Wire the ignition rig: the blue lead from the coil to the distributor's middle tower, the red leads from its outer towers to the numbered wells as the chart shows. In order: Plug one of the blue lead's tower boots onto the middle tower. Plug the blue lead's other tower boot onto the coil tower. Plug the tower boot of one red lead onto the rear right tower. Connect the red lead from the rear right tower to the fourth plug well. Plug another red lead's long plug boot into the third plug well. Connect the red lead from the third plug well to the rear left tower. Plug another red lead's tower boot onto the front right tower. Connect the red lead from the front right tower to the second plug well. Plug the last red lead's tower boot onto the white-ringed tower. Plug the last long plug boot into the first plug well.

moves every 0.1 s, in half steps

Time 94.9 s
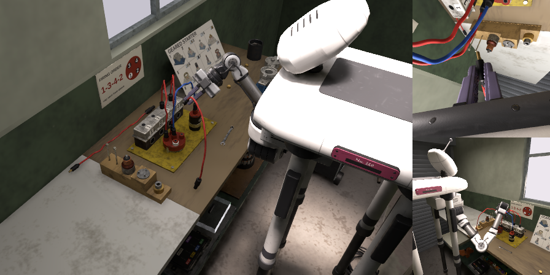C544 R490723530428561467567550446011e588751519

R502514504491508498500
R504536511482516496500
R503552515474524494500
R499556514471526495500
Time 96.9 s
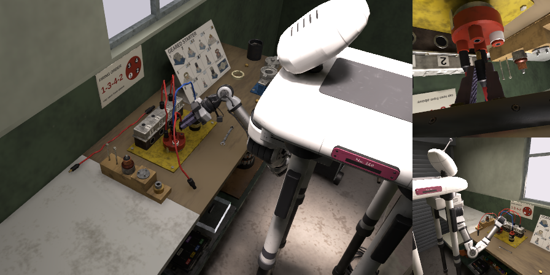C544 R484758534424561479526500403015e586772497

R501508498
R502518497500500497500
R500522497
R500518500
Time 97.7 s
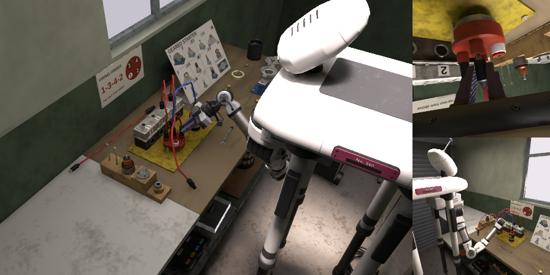C544 R484763534424562479526500403016e585775493

R498522499
R498522499
R496528499
R496530499e490512490
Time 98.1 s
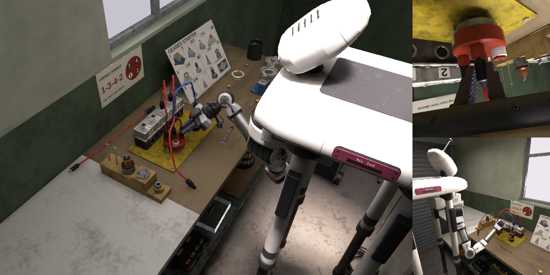C544 R485765534423561480526501403017e584776491

R496526499
R496522499
R496512499
R498502499
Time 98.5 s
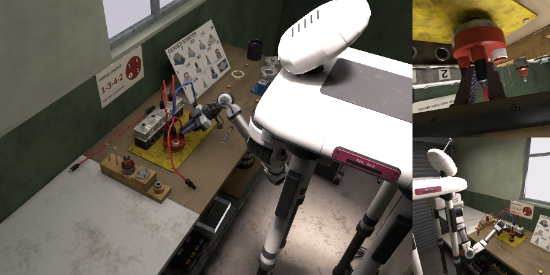C544 R484766534423560480526500403017e583777490

R498498499
R498496499
hold
hold
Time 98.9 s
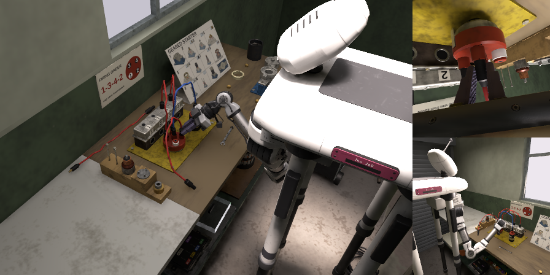C544 R484766534425562479526500403017e584776492

hold
hold
hold
hold
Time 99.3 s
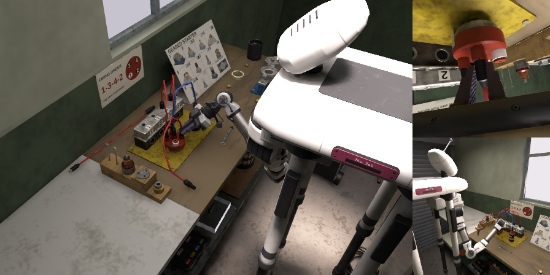C544 R484766534425563479526500403017e584776492

hold
hold
hold
hold
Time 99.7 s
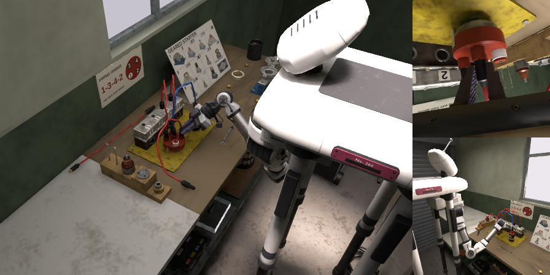C544 R484766534425563479526500403017e584776492

hold
hold
hold
R500496500500500500510
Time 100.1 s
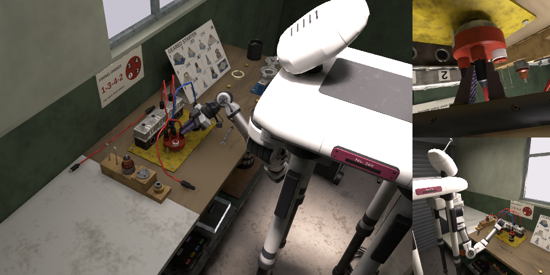C544 R484766534425563479526500403017e584776492

hold
hold
hold
R510494503
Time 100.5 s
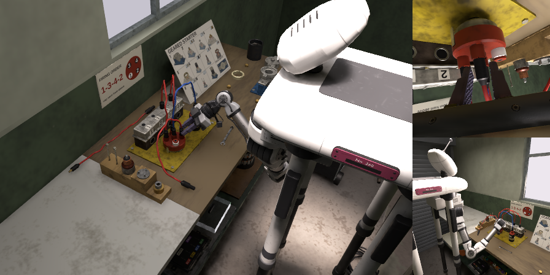C544 R484765534425563479526500403027e584776493

R527480508
R543468511
R554464512
R552462508504496501500
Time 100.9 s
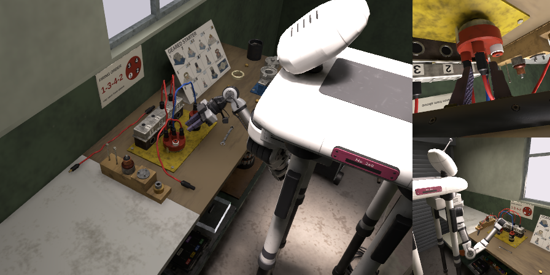C544 R492760536425563480526500403027e588774494

R544458502513490500500
R533454493526480500520
R523452487538470497500
R511452483547464496500
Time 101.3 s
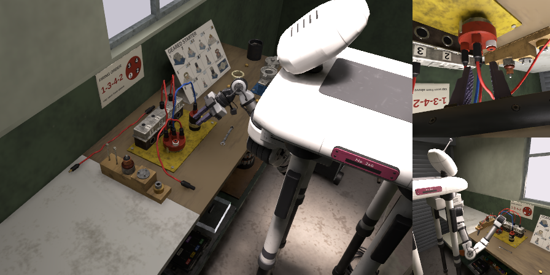C544 R499752536427565481535512407027e593768498

R503454480547460496500
R502456478547460496500
R497458478545458495500
R494460475545456495500
